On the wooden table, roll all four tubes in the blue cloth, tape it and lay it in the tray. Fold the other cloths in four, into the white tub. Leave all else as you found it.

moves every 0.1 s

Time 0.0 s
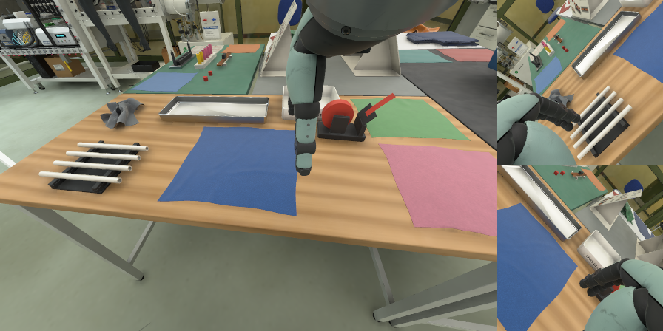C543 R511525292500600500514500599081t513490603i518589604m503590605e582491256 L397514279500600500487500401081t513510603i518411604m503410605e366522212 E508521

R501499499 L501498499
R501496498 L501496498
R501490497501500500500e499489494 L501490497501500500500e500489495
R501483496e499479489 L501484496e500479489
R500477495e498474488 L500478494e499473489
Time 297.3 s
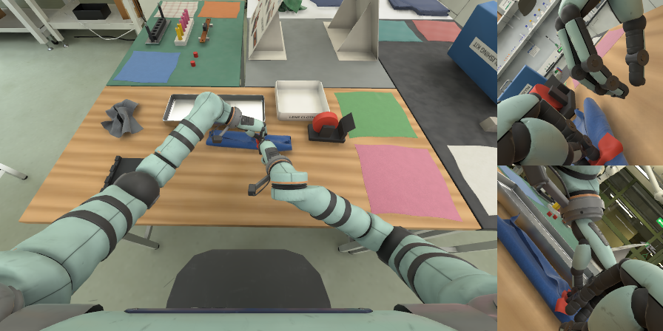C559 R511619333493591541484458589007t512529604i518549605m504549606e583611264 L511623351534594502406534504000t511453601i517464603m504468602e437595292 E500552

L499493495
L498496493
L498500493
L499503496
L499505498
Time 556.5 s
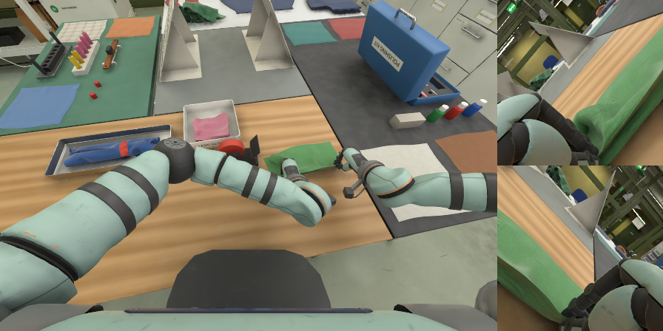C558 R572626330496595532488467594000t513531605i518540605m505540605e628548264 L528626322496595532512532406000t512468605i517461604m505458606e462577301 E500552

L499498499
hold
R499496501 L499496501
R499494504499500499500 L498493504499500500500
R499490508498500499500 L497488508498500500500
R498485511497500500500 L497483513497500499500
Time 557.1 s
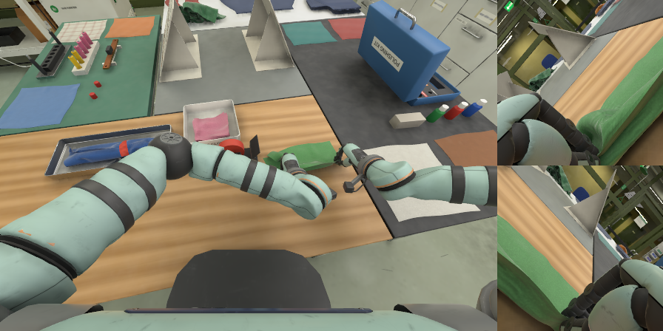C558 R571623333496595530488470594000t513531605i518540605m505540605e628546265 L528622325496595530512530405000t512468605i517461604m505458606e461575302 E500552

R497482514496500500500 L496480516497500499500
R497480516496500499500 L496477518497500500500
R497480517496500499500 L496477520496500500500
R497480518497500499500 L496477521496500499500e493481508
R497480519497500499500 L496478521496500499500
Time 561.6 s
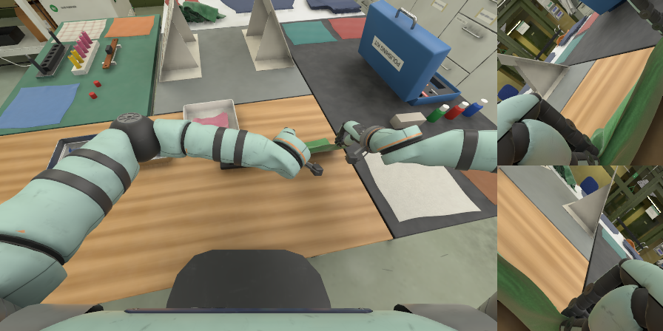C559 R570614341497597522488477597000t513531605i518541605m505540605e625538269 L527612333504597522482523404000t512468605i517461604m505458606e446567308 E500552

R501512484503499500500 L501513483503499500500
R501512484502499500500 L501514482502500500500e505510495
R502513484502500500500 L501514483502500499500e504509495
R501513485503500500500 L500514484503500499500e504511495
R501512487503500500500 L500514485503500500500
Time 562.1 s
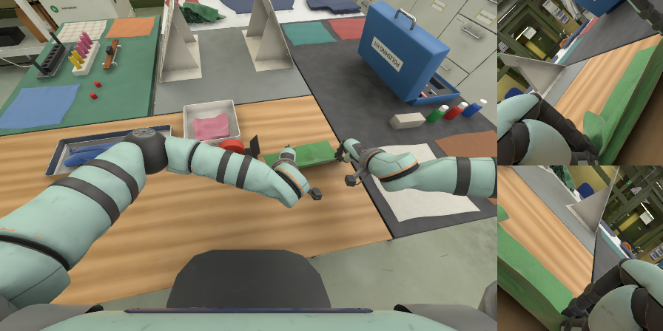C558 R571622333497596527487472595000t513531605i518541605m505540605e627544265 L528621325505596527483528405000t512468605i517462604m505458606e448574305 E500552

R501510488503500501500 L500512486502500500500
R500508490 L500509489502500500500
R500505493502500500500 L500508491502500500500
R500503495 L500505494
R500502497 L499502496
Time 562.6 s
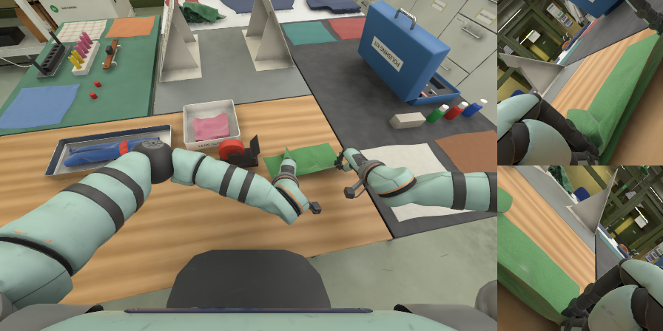C558 R572626329496595531488469594000t513531605i518541605m505540605e628547263 L529626320505595530483530406000t512468605i517462604m505458606e450580303 E500552

R500500498
hold
L499499499
hold
Rt502524490
Rt502516494i498492496m499498498 Lt503484493i500506497m499504497
Rt500502498i499505500m499509500 Lt502499498i501492501m499493499
Rt500492500i500514501m499516500 Lt501509500i500484502m499489500
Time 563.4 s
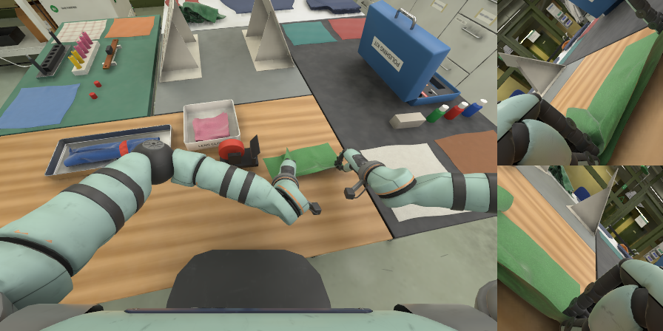C558 R572626329496595530488469594000t512532605i517542605m504542605e628548263 L529626320505595530483530406000t512468605i518460605m505457605e450580302 E500552

Rt500489500i500516501m499515500 Lt501511500i500482501m499488500
Ri500513499 Li499486499m499490500
Rt500495500i500506499 L499498499t500505500i500494500
Ri500501500
Li500501500
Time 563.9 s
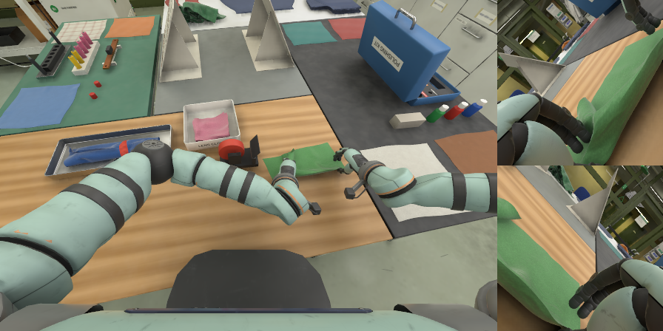C558 R572626329496595530488469594023t513522604i518557605m503557605e628548263 L529626320505595530483530406023t513478604i518442606m503443605e450580302 E500552

R499497499 L499498499i500501500
hold
hold
L499498499
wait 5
L500499499
hold
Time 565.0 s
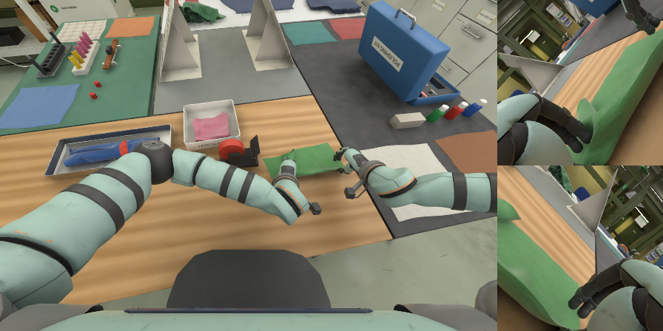C558 R572626329496595530488469594023t513522604i517557606m503557605e628547263 L529626320505595530483530406023t513479604i518443605m503443605e450580302 E500552

hold
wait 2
R499495498 L499495498
R500491497 L498491497
R500485496 L497485495
R500480495500499500500 L497481494500501500500e497494504
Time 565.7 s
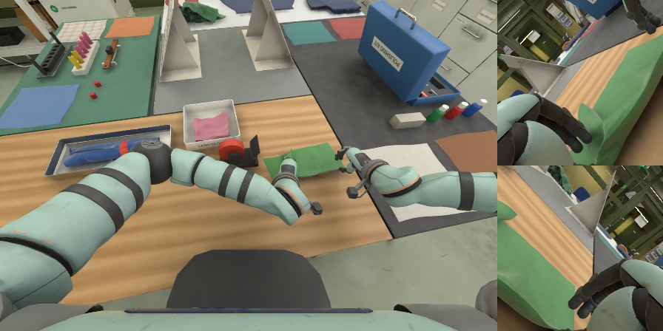C558 R572622328496595530488469594023t513522604i517557606m503557605e629545261 L528622319505595530483530406023t513479604i518443605m503443605e449580302 E500552

R500483496498494499500 L496483496498506501500e493485508
R500488499496489498500 L496487499496511502500e487479511
R500490501494486497500 L495490500494513502500
R499490501494485497500 L494490501494514502500
R499489501494485498500 L494489501494514502500
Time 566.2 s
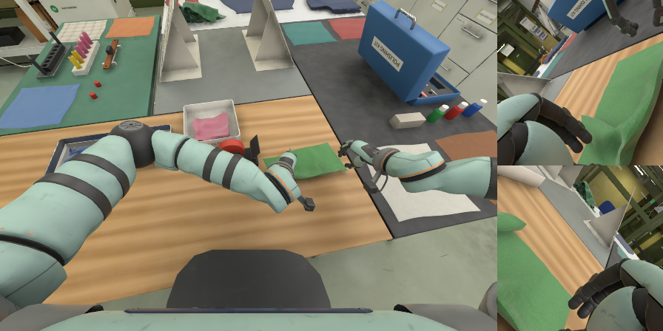C558 R572616328494597522467478592023t513522604i517557606m503557605e629536258 L526616319507597521464522410023t513478604i518443605m503443605e442570307 E500552

R500490502494486498500 L495490500494514503500
R499490502495487498500 L495490500494513502500
R499491501496488498500e493482509 L495491501495512502500
R499493500496489498500 L496493500495510502500e490485503
R499494501497492498500 L496494500496508501500e493488502
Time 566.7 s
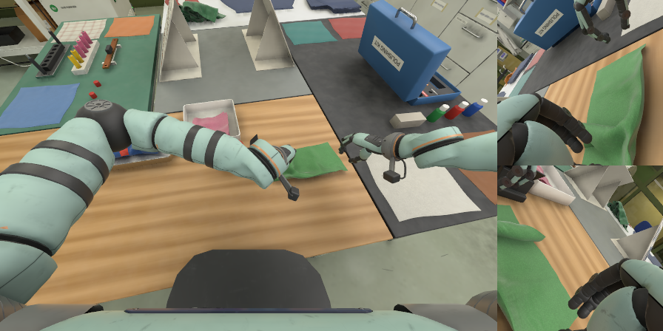C558 R572612328493599511445487583023t513522604i517557606m503557605e627526261 L524612319506599509442511419023t513478604i518443605m503443605e435561310 E500552

R499494501498495499500 L497495500498505501500
R499497499499497499500 L498497499499503500500
R499497499
hold
hold
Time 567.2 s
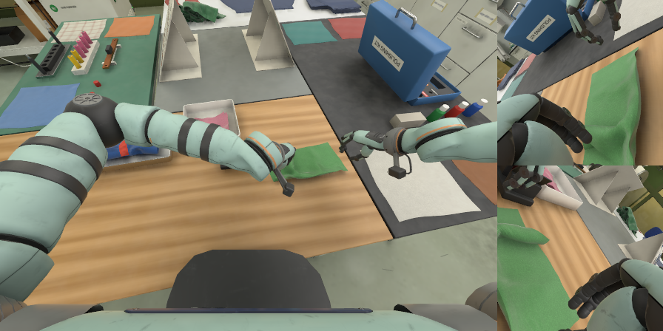C558 R573611329494599509441489580023t513522604i517557606m503557605e625523263 L524611319506600507438509422023t513478604i518443605m503443605e433559310 E500552

hold
R496499501499501501500 L498496500500501500500
R492500503498502502500 L496493501499503501500
R486501507496503504500 L493487504499507501500
R481502511494505506500 L491482506499510500500
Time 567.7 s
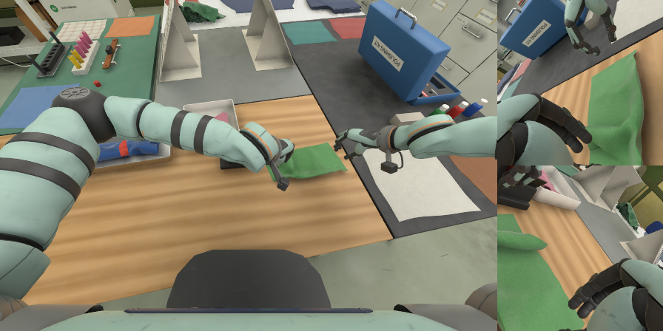C558 R568612331489599504445491583023t513522604i517557606m503557605e623523267 L522607320505600506432508427023t513478604i518443605m503443605e430556311 E500552

R477502514493507507500 L489479508499512501500
R475503514493508507500 L488477509499513502500
R474506513493508508500 L488478512499514502500
R475510511493508509500 L488480516500515502500
R476513510494507509500 L488482519500515502500
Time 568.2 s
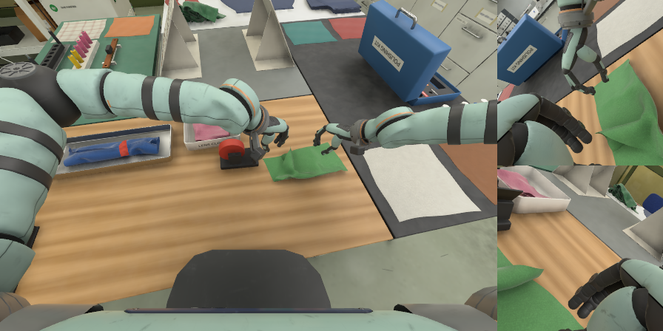C559 R555616339474596493459496591023t513522604i517557606m503557605e618528279 L516596328502600504415504448023t513478604i518443605m503443605e422545310 E500552

R478514508495506509500 L488484520501515503500
R480514506495506509500 L488486519501515503500
R483513504496505508500 L489488517501513503500
R486510502498503504500 L491491515501510502500
R490508500 L493492512501507501500
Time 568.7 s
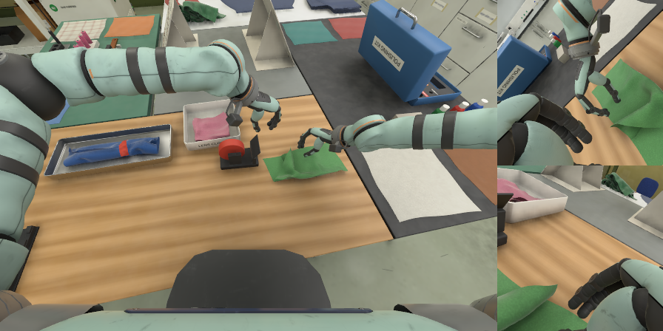C559 R545624341462592488467498594023t513522604i517557606m503557605e614540285 L510590338498600505405500469023t513478604i518443605m503443605e418541308 E500552

R493506499500500501500 L495494508501504500500
R496503499 L497497504500502500500
L498498501
R499499498
hold
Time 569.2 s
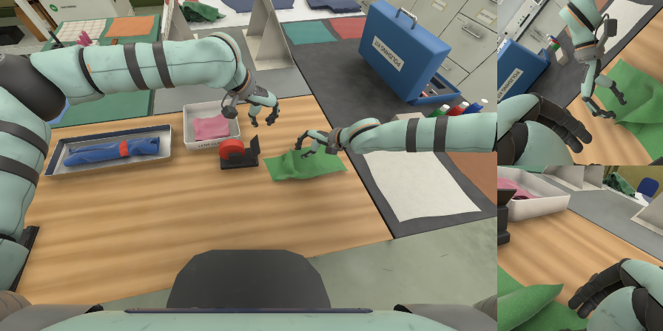C559 R544625341461591488467498594023t513522604i517557606m503557605e614543286 L509589340498600505404500471023t513478604i518443605m503443605e418541308 E500552

hold
R497498498
R495498498
R491499497
R487499496
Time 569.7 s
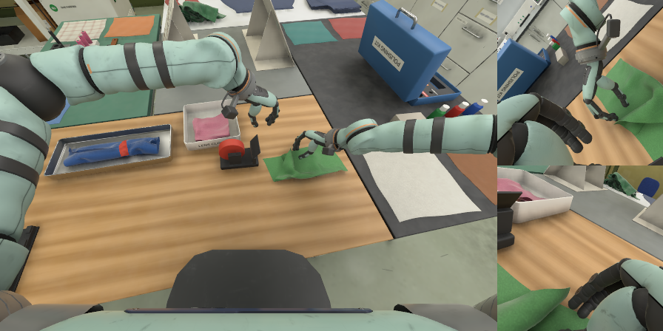C559 R541625341461591488467498594023t513522604i517557606m503557605e614544286 L509589340498600505404500471023t513478604i518443605m503443605e418541308 E500552

R484498496
R483498495
R482498495
R482499495
R482499495
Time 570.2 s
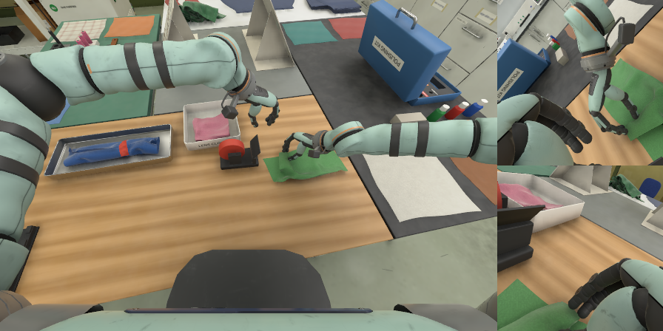C559 R532626339461591488467498594023t513522604i517557606m503557605e612550288 L509589340498600505404500471023t513478604i518443605m503443605e418541308 E500552

R481498495
R482498495
R483498494
R483497494
R485497495
